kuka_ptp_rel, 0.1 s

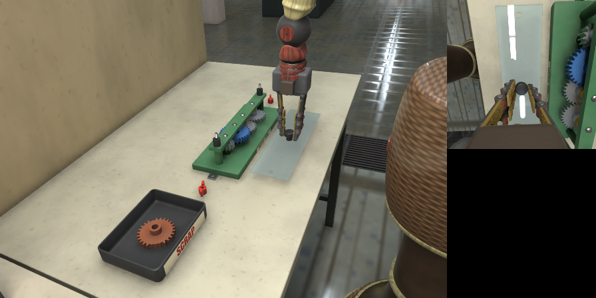R joints -4 21 42 105 1 11 -98, 460 30 58, 1 0 -100, 98 19 1, 28. Torso joints 351. Base. Camera 83 808 571, 52 -65 -55, -81 -58 -8

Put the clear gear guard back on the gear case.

PTP_REL {A1 -0.04, A2 -2.16, A3 -1.48, A4 0.85, A5 -0.13, A6 2.81, A7 0.17}
GRIP(19.5)
